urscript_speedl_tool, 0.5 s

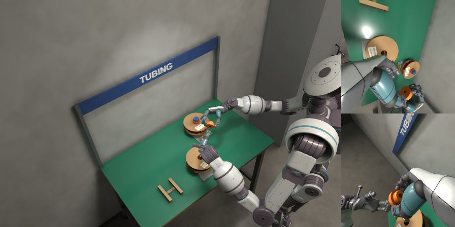R 172 1455 1348, -25 20 -95, -96 -20 21, 47, tips 22 24 153, 34 92 154, 9 90 154. L 129 1444 1227, 21 0 98, 26 -96 -6, 69, tips 21 -14 153, 33 -103 154, 9 -103 154. Base. Camera 1746, -5 70 71, 100 7 0

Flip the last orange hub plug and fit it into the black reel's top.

speedl(in_tool([0.020, 0.034, 0.073, 0.01, 0.34, -0.09]), a=5) # right
rq_move(185) # right
set_thumb([0.000, 0.000, 0.000]) # right
set_index([0.000, 0.000, 0.000]) # right
set_middle([0.000, 0.000, 0.000]) # right
speedl(in_tool([0.000, 0.000, 0.000, 0.00, 0.00, 0.00]), a=5) # left
rq_move(108) # left
set_thumb([0.000, 0.000, 0.000]) # left
set_index([0.000, 0.000, 0.000]) # left
set_middle([0.000, 0.000, 0.000]) # left
set_base([0.000, 0.000, 0.000])
